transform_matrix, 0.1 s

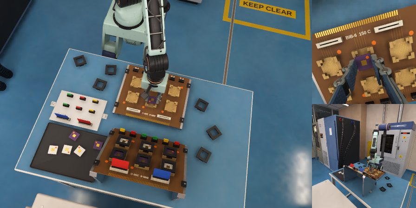R 389 204 920, 2 1 -100, 0 -100 -1, 34. Base. Camera 853 250 1918, -40 -2 -91, -22 97 7
matrix: 1.000 -0.001 0.021 0.389 -0.001 -1.000 0.009 0.204 0.021 -0.009 -1.000 0.920; gripper: 0.034
base: 0.000 0.000 0.000

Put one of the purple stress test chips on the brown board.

matrix: 1.000 -0.001 0.021 0.390 -0.001 -1.000 0.009 0.202 0.021 -0.009 -1.000 0.918; gripper: 0.025
